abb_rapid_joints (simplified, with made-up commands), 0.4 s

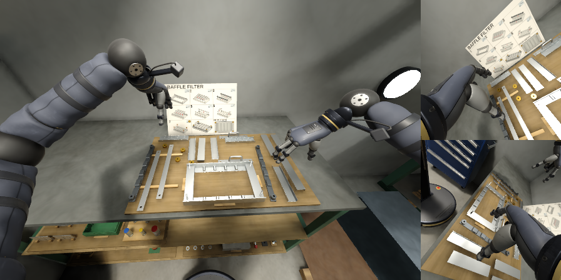R joints 77 68 -65 99 120 -86 -60, 460 -291 1034, 0 0 -100, -4 100 0, 96, tips 15 -12 123, 24 104 125, 6 106 125, -10 39 70, -21 38 62. L joints 91 38 -63 99 63 -97 53, 589 163 1137, 0 0 -100, -100 0 0, 96, tips 15 12 123, 24 -104 125, 6 -106 125, -10 -40 66, -21 -39 59. Torso joints 677. Base. Camera 135 -1 1397, 76 0 -65, -1 -100 0
T_ROB_R: MoveAbsJ [77.3,68.5,-64.8,99.2,119.8,-85.7,-60.0], v10, fine, tool0;
T_ROB_R: g_MoveTo 96.0;
T_ROB_R: Set_thumb [15.2,-11.9,123.1];
T_ROB_R: Set_index [23.8,104.1,124.7];
T_ROB_R: Set_middle [6.0,105.9,125.3];
T_ROB_R: Set_ring [-10.0,39.5,69.5];
T_ROB_R: Set_little [-21.2,38.5,62.1];
T_ROB_L: MoveAbsJ [90.8,37.9,-63.0,99.3,62.8,-96.7,53.0], v10, fine, tool0;
T_ROB_L: g_MoveTo 96.0;
T_ROB_L: Set_thumb [15.2,11.9,123.1];
T_ROB_L: Set_index [23.8,-104.0,124.7];
T_ROB_L: Set_middle [6.1,-105.7,125.3];
T_ROB_L: Set_ring [-10.1,-40.3,66.3];
T_ROB_L: Set_little [-21.4,-38.9,59.5];
Set_torso [677.2];
Set_base [0.0,0.0,0.0];

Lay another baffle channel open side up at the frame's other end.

T_ROB_R: MoveAbsJ [75.6,68.7,-65.0,99.1,119.6,-84.3,-61.5], v40, fine, tool0;
T_ROB_R: g_MoveTo 64.9;
T_ROB_R: Set_thumb [15.3,7.8,124.5];
T_ROB_R: Set_index [23.8,81.3,125.6];
T_ROB_R: Set_middle [6.0,84.8,125.3];
T_ROB_R: Set_ring [-10.5,39.7,65.6];
T_ROB_R: Set_little [-21.1,39.4,59.9];
T_ROB_L: MoveAbsJ [88.3,37.9,-64.0,96.8,60.2,-92.8,51.1], v80, fine, tool0;
T_ROB_L: g_MoveTo 65.1;
T_ROB_L: Set_thumb [15.3,-8.0,124.6];
T_ROB_L: Set_index [23.8,-81.2,125.6];
T_ROB_L: Set_middle [6.0,-84.6,125.3];
T_ROB_L: Set_ring [-10.1,-40.6,66.1];
T_ROB_L: Set_little [-21.6,-39.1,59.7];
